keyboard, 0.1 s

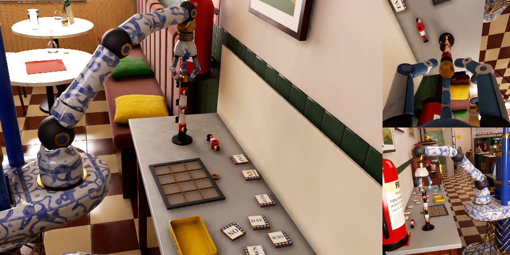R -3 555 1486, 0 100 0, -90 0 43, 40, tips 0 -28 146, 24 14 146, -25 14 146. Base. Camera 841, 2 46 89, 100 -4 0

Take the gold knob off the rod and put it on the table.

> e12 z2
